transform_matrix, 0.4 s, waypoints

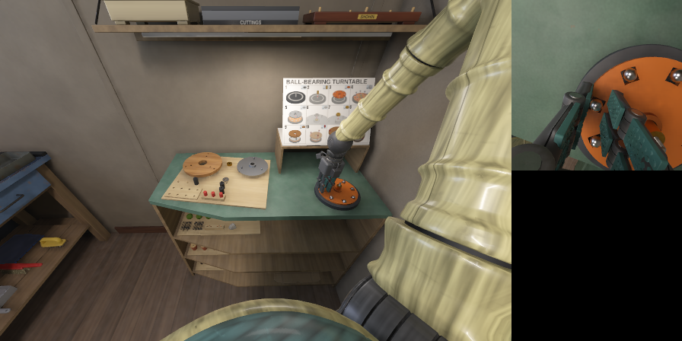R 497 -582 53, 1 1 -100, -31 -95 -1, 21. Camera 127 -41 614, 69 -36 -63, -46 -89 0
matrix: 0.951 -0.309 0.009 0.497 -0.309 -0.951 0.006 -0.582 0.006 -0.008 -1.000 0.053; gripper: 0.021

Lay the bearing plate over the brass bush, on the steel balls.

matrix: 0.951 -0.309 0.003 0.508 -0.309 -0.951 0.010 -0.564 0.000 -0.011 -1.000 0.089; gripper: 0.026
